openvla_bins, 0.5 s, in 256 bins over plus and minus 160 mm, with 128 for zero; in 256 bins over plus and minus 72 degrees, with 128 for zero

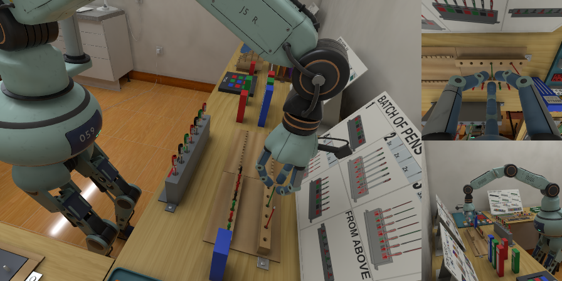R 144 91 486, -7 78 62, -70 41 -59, 14, tips 0 -15 146, 13 8 147, -13 7 147. Base. Camera 1270, 6 -78 -62

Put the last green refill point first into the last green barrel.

128 133 132 128 128 128 14 128 132 128 124 125 128 132 126 128 128 128 128
